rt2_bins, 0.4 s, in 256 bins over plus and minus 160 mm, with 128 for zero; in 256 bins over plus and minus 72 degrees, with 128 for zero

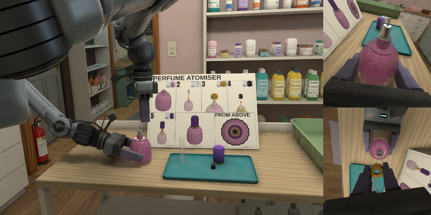R 517 69 164, 0 0 -100, 60 80 0, 28. L 510 86 35, 57 -76 -31, -80 -60 0, 75. Base. Camera -92 -607 420, 69 68 -24, 69 -72 -4

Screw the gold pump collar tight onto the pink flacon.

0 122 142 127 128 128 130 255 128 128 128 128 128 128 79 128 128 128
